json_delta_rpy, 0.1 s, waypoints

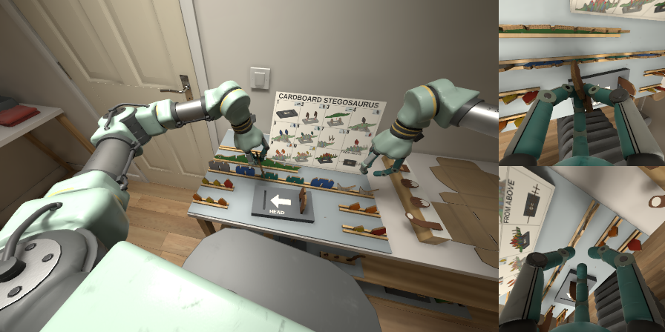R 579 -225 164, 0 0 -100, -99 -14 0, 24, tips 0 -20 147, 17 10 146, -17 10 146. L 497 144 154, 14 -29 -95, 59 -74 31, 0, tips 0 11 146, 6 -5 144, -1 -6 143. Base. Camera 100 28 586, 62 23 -75, 35 -94 0

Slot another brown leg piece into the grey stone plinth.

{"right": {"position": {"x": -0.1, "y": -0.9, "z": -0.1}, "thumb": {"thumb_x": 0.0, "thumb_y": -0.1, "thumb_z": 0.1}, "index": {"index_x": 0.1, "index_y": 0.0, "index_z": 0.0}, "middle": {"middle_x": -0.1, "middle_y": 0.1, "middle_z": 0.1}}, "left": {"position": {"x": -45.5, "y": -17.2, "z": -7.8}, "rotation": {"roll": -2.3, "pitch": -4.3, "yaw": -14.8}, "grip": 0.05, "thumb": {"thumb_x": 0.0, "thumb_y": -18.1, "thumb_z": -11.0}, "index": {"index_x": -17.1, "index_y": 11.7, "index_z": -13.6}, "middle": {"middle_x": 14.0, "middle_y": 13.0, "middle_z": -11.9}}, "base": {"forward": -0.4, "left": -0.4, "turn_left": 0.0}}
